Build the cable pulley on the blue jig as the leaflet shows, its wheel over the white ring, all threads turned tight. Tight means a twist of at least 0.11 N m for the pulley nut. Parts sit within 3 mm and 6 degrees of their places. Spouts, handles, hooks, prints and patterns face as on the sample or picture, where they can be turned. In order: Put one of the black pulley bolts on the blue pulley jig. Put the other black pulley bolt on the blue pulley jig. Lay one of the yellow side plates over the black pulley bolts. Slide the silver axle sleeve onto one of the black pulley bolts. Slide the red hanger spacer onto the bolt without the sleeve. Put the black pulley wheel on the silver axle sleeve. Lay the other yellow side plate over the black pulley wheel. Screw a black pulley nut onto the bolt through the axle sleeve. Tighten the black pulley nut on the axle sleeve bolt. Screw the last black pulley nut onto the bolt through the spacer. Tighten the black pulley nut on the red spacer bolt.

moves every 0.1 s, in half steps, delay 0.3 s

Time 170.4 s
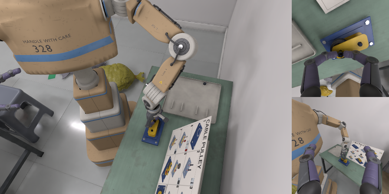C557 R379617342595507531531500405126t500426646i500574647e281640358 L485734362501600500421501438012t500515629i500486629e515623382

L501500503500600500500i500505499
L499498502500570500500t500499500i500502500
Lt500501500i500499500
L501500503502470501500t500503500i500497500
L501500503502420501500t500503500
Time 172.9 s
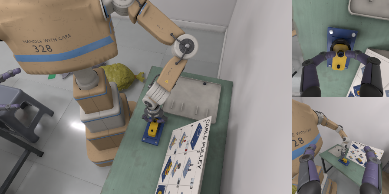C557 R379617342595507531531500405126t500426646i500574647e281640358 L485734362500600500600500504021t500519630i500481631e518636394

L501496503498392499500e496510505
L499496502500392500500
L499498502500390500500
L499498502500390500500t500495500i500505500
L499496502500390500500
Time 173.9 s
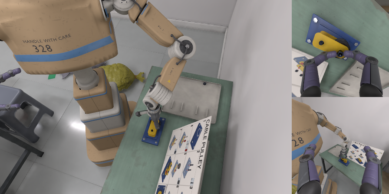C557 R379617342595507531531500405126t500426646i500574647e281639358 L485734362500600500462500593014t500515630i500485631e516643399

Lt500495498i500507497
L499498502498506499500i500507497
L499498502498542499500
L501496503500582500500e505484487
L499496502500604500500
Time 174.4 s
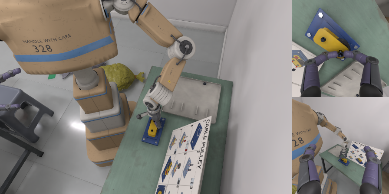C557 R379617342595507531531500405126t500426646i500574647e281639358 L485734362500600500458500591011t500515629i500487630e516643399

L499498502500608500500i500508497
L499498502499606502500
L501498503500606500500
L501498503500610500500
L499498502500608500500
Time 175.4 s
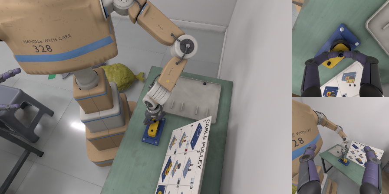C557 R379617342595507531531500405126t500426646i500574647e281639358 L485734362500600500597500526011t500515629i500487630e518636394

L499498502500606500500
L499498502500608500500e499482482
L499498502500608500500
L500496500500608500500
L499498502500606500500
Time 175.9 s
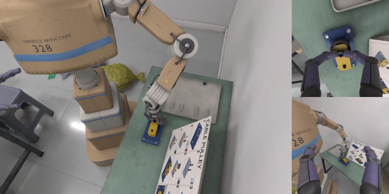C557 R379617342595507531531500405126t500426646i500574647e281639358 L485734362500600500575500434011t500515629i500487630e518632391

L499498502500608500500
L499498502500608500500
L499498502500608500500
L499498502500608500500
L499498502500608500500e491482479
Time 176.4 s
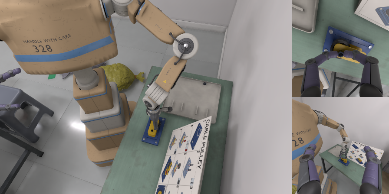C557 R379617342595507531531500405126t500426646i500574647e281640358 L485734362500600500489500401011t500515629i500487630e518629388

L499498502500606500500
L499498502500608500500
L499498502500610500500
L499498502500610500500
L499498504500602500500t500497499i500506497
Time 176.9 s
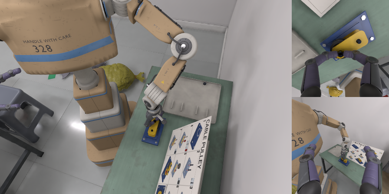C557 R379617342595507531531500405126t500426646i500574647e281640358 L485734362500600500417500445011t500515629i500487630e517625385

L499498504500572500500t500499499i500502499
L499498502500530500500t500501500i500499500
L499498502500468500500t500503500i500497500
L501498503500416500500t500505500i500496500
L501498503500390500500t500503500e506516513
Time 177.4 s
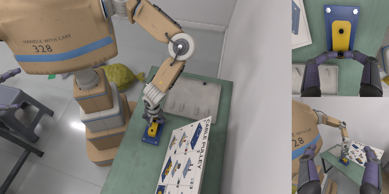C557 R379617342595507531531500405126t500426646i500574647e280640358 L485734362501600500405501531012t500515630i500486630e515622382

L499498502500384500500
L499496502500384500500
L499498502500384500500i500499500
L501498503498384499500
L501498503498388499500e503512510
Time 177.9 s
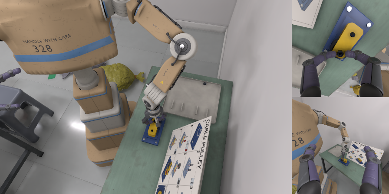C557 R379617342595507531531500405126t500426646i500574647e280639358 L485734362500600501411500455021t500519630i500482631e517626385

L499498502500388500500
L500498500500386500500
L500496500500384500500
L499498502500384500500
L499498504500386500500
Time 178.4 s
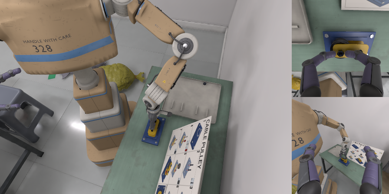C557 R379617342595507531531500405126t500426646i500574647e281640358 L485734362500600500493500400021t500519630i500481631e518630389

L499498502500386500500
L499498502500386500500
L501498503500386500500e498510506
L499498502500386500500
L499496502500388500500
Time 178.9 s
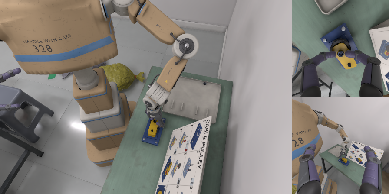C557 R379617342595507531531500405126t500426646i500574647e281640358 L485734362500600500582500442021t500519630i500481631e518634393

L499498502500386500500
L501498503500386500500
L499498502500384500500
L499496502500388500500
L499498502500386500500e495510502
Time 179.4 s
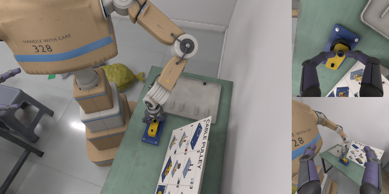C557 R379617342595507531531500405126t500426646i500574647e281640358 L485734362500600500592500540021t500519630i500481631e518638396

L501498503501388498500t500495501i500505500
L500498500500386500500
L499498502500394500500t500496500i500505500
L499498502500432500500t500501499i500501499
L499498502500472500500t500499498i500504498
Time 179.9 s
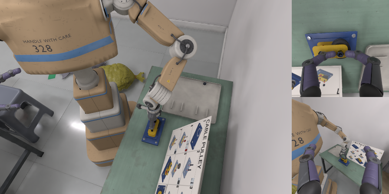C557 R379617342595507531531500405126t500426646i500574647e281640358 L485734362500600500514500599017t500517630i500483631e517641398

Lt500497498i500506496
Lt500496498i500508496
L499496502498508499500
L499496504498546499500t500496498i500507497
L499496502500588500500t500495498i500507497
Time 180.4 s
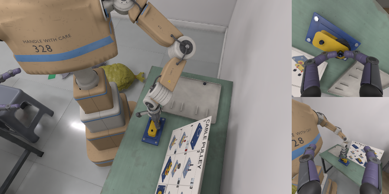C557 R379617342595507531531500405126t500426646i500574647e281640358 L485734362500600500473500596012t500515629i500486630e517642399

L499496502500608500500
L499496502500614500500i500508497
L499496502500612500500e504480484
L499496502500612500500
L501496503500612500500
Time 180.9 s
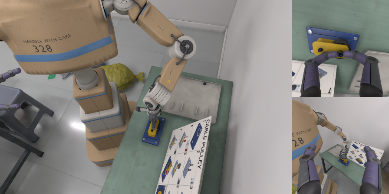C557 R379617342595507531531500405126t500426646i500574647e281640358 L485734362500600500534500594011t500514629i500486630e517640397

L501496503500612500500
L499496502500612500500
L499498502500614500500
L499498502500614500500
L499496502500614500500e499482482
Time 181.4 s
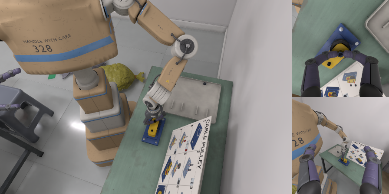C557 R379617342595507531531500405126t500426646i500574647e281640358 L485734362500600500598500522011t500515630i500487631e518636395

L499496502500610500500
L499496502500614500500
L499496502500612500500
L499498502500614500500
L497498501500614500500
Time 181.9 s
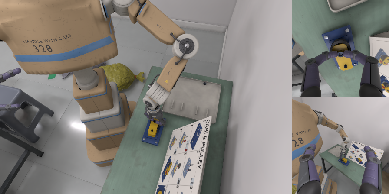C557 R379617342595507531531500405126t500426646i500574647e281640358 L485734362500600500570500429011t500515630i500487631e518632391

L499496502500614500500e493482480
L499496502500612500500
L499496502500612500500
L499496502500614500500
L499496502500612500500
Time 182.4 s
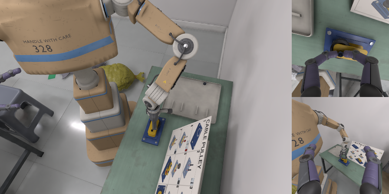C557 R379617342595507531531500405126t500426646i500574647e281639358 L485734362500600500476500403011t500515630i500487631e517628388

L499496502500612500500
L499496502500612500500e489480478
L499498502500612500500
L499496502500608500500t500496498i500506497
L499496502500576500500t500499499i500502499
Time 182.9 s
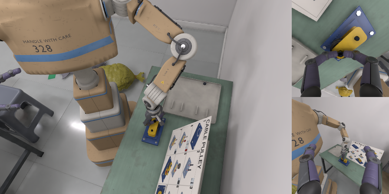C557 R379617342595507531531500405126t500426646i500574647e280640358 L485734362500600500405501469011t500515630i500487631e516624384

L499496502500528500500t500501500i500499500
L501498503499466502500t500503500i500497500
L501498503499416502500t500505500i500496500
L501498503500392500500t500504500
L499496502501386498500t500502500
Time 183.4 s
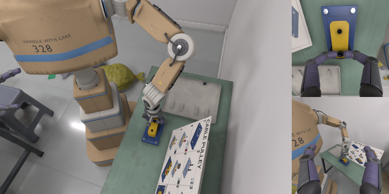C557 R379617342595507531531500405126t500426646i500574647e280639358 L485734362501600500404501528014t500516630i500485631e515622382

L499496502500386500500i500498500
L499498502500386500500i500499499e503514510
L501498503500384500500
L499498502500386500500
L499498502500386500500
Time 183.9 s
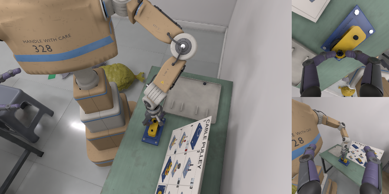C557 R379617342595507531531500405126t500426646i500574647e281640358 L485734362500600500422500437022t500520630i500481631e517627386

L499498502501388498500
L501498503501388498500
L499498502500386500500
L499498502498386499500e501510509
L499498502500384500500
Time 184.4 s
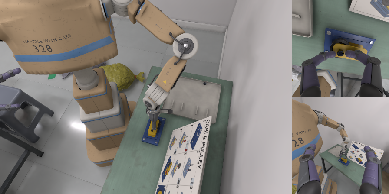C557 R379617342595507531531500405126t500426646i500574647e281640358 L485734362500600501514501401022t500520630i500481630e518631390

L499498502500384500500
L499498502500384500500
L501496503500386500500
L499496502500386500500
L499498502500388500500
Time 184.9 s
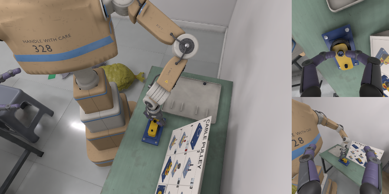C557 R379617342595507531531500405126t500426646i500574647e281639358 L485734362500600500592500460022t500520630i500481630e518635393

L499498502500386500500
L501498503500386500500e496510505
L501498503501386498500
L499498502500384500500
L497498501500384500500t500495500i500505500
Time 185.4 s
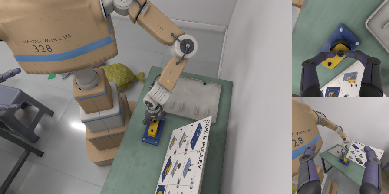C557 R379617342595507531531500405126t500426646i500574647e281639358 L485734362499600500582501557022t500520630i500481630e518638397

L499498502500386500500
L499498502500396500500t500495500i500505500
L501498503500432500500t500501500i500501500
L499496502498472499500t500500499i500503498
Lt500498498i500506497
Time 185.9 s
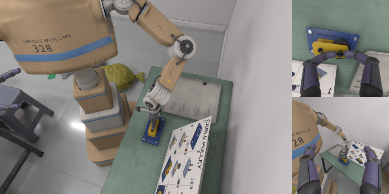C557 R379617342595507531531500405126t500426646i500574647e280639358 L485734362500600500494500600015t500516630i500484631e517642399

L499498502500500500500t500496498i500507496
Lt500497498
Lt500496498i500508497
L499496502500508500500i500507497
L499496502500546500500
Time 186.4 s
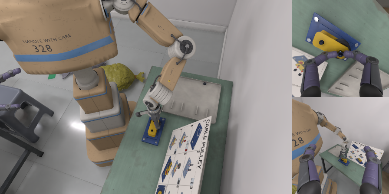C557 R379617342595507531531500405126t500426646i500574647e280639358 L485734362500600500473500596012t500515629i500487630e516643400

L499496502500586500500t500496498i500507497e503484486
L501496503500608500500t500495498i500508497
L501496503500614500500
L499498502500612500500
L499498502500612500500
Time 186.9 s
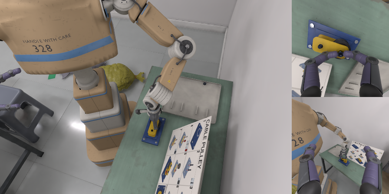C557 R379617342595507531531500405126t500426646i500574647e280639358 L485734362500600500514500599011t500515629i500487630e517640398

L499496502500614500500
L499496502499612502500e503482486
L499498502499614502500
L502496501500614500500
L500496500500612500500
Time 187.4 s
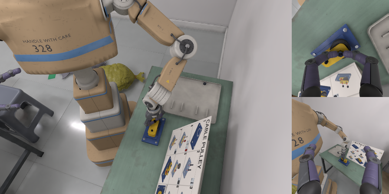C557 R379617342595507531531500405126t500426646i500574647e280639358 L485734362500600500591500541011t500515630i500487631e518637395

L499498502500612500500
L499498502500612500500
L499496502500612500500e499482482
L499496502500612500500
L499496502500614500500
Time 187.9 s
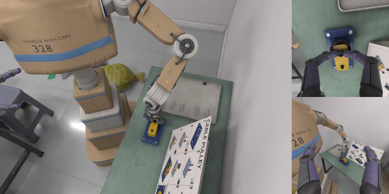C557 R379617342595507531531500405126t500426646i500574647e281639358 L485734362500600500583501444011t500515630i500487631e518634392

L499496502499616502500
L499496502499614502500
L499498502500612500500e494482483
L499498502500612500500
L499496502500614500500
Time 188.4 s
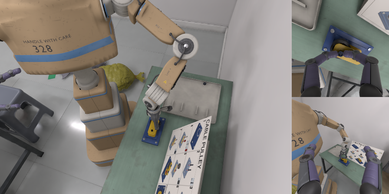C557 R379617342595507531531500405126t500426646i500574647e281640358 L485734362499600501495500400011t500515630i500487631e518630389

L499496502500614500500
L499496502500612500500
L499496502500612500500
L499496502499612502500e490482481
L499496502499604502500t500497498i500506496
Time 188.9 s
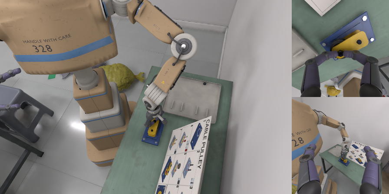C557 R379617342595507531531500405126t500426646i500574647e280640358 L485734362500600501413501451011t500515630i500487631e516625385

L499496502500574500500t500499500i500502499
L499496502500532500500t500501500i500499500
L499496502500468500500t500503500i500497500
L501498503500416500500t500505500i500496500
L500498504500390500500
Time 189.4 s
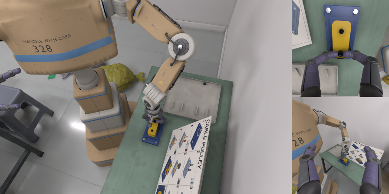C557 R379617342595507531531500405126t500426646i500574647e280640358 L485734362500600500405500531012t500515630i500486631e515622381

L501498503498386499500t500501500
L499498502498386499500i500498500e503514510
L499498502500388500500
L499498502500384500500i500499499
L501498503500384500500
